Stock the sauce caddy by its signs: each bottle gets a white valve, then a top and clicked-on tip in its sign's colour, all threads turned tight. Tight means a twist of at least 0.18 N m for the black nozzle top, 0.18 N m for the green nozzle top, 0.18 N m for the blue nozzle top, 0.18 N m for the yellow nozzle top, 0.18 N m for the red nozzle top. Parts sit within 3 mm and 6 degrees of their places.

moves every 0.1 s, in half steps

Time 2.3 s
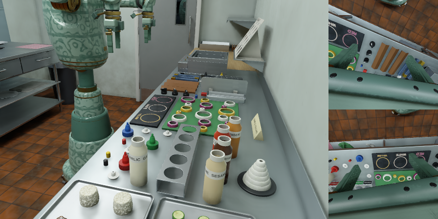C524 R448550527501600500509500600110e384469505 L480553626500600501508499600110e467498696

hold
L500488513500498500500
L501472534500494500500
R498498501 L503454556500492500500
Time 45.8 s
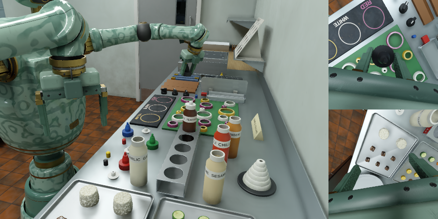C524 R454567370500600500591500542110e391529340 L532582554482593533587500550046e478534569

B498475500
B499481500
B499486500
B499491500
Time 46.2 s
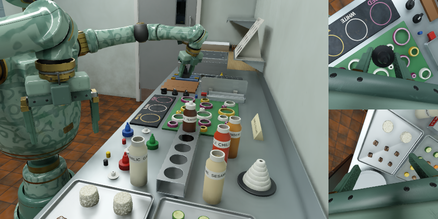C524 R451567363500600500591500542110e388529332 L529582546481593533587500550046e475534560

B499496500
hold
hold
hold
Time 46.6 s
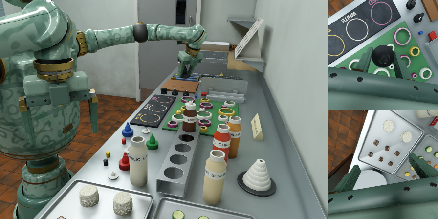C524 R451567363500600500591500542110e388529331 L529582546481593533587500550046e474534560

hold
hold
R511508521507508502500 L499476498
R527516545514516505500 L500454490500502500500
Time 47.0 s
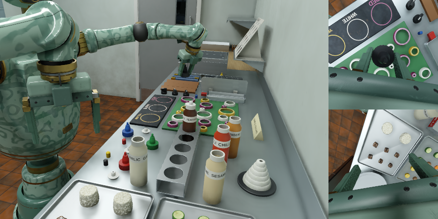C524 R453568366499600503592500539110e389529332 L529579546482593533587500550046e474533559

R540524562519522508500 L500458460500508500500e505462476
R548528572523524507500 L498476428500516500500
R550530578525526506500 L498492406500520500500
R550530578525528506462 L497506397500522500500
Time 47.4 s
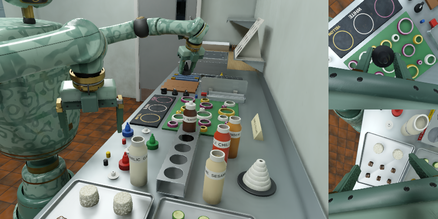C524 R463574381495598519598500522110e402532335 L529575530486593535592500539046e476527552

R550528578525528503500 L497512394500522500500
R552528578527528502500 L497512391498522501500
R552528578527528499500 L497510391498522501500
R552528578527528499500 L497510394500522500500
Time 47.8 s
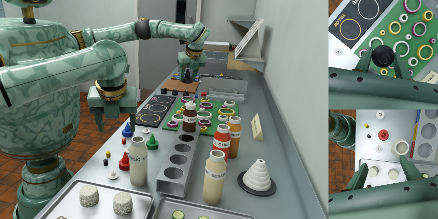C524 R474581397499593538600500502072e412540339 L529577507491592537597500524046e481528538

R552526578526528498500 L497510394499522498500
R555526579528528497500 L497510394499522498500
R556526576526528495500 L497510394500524500500
R556526576526528495500 L497510391500524500500
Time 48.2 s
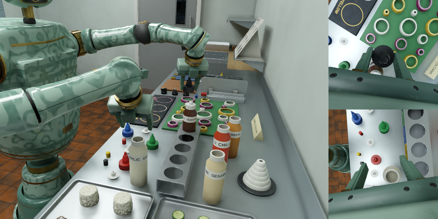C524 R485586414509584554598501482072e420550344 L529580485497592538600500507046e482530520

R556526576527528492500 L497512391499522498500
R557526577526528491500 L497510397497522500500
R557524575526528491500 L498508418499518498500
R557524575524528489500 L499506440499514498500
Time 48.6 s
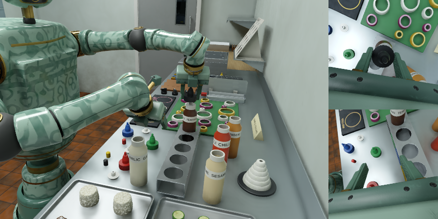C524 R497592430525572565593501463072e425561350 L529582465502593538600500493046e479534499

R557524575523528487500 L500502467
R558522572523528487500
R558522572523528485500
R559524571522528483500
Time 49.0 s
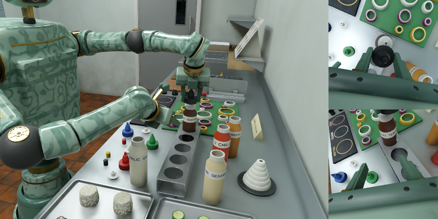C524 R510597445544558569584500446072e429572360 L529582462503593537600500491046e477535494

R559524571522530483500
R557522567519528483500
R547518558516524485500 L498500501
R536512543513520487500
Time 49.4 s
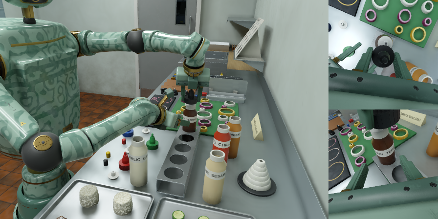C524 R521602458561543566573501432072e432584373 L529582462503593537600500491046e477535494

R521506524
hold
hold
hold
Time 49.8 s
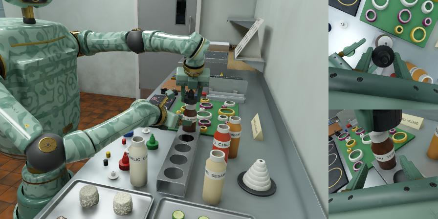C524 R522603460564541565571501430072e432587377 L529582462503593537600500491046e477535494

L501502514
L505506529
L507508535
L505510529
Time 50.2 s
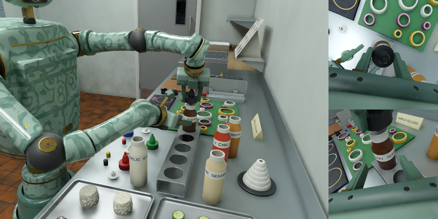C524 R522603460564541565571501430072e432587377 L530584468504593537600500491046e480535500

L501512517
L499514506
L498516501
L499514498
